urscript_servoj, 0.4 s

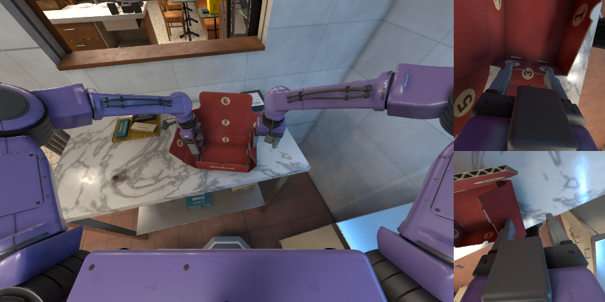R joints 133 26 38 103 -34 -69 73, 497 -153 125, 0 0 -100, -10 -100 0, 68. L joints 119 28 46 94 -37 -67 -33, 527 127 85, -2 -14 -99, -99 11 1, 69. Torso joints 807. Base. Head 0 55. Camera 121 -1 612, 57 0 -82, 0 -100 0
servoj([2.3287, 0.4488, 0.6613, 1.7906, -0.5874, -1.2111, 1.2661]) # right
rq_move(71) # right
servoj([2.0828, 0.4940, 0.8030, 1.6322, -0.6445, -1.1738, -0.5826]) # left
rq_move(68) # left
set_torso([0.807])
set_base([0.000, 0.000, 0.0000])
set_head([-0.0005, 0.9614])

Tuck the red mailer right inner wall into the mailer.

servoj([2.2077, 0.2704, 0.7157, 1.6852, -0.5912, -1.1373, 1.3290]) # right
servoj([2.0753, 0.4938, 0.7974, 1.6361, -0.6572, -1.1595, -0.5828]) # left
rq_move(66) # left
set_torso([0.805])
set_base([0.000, 0.000, -0.0001])
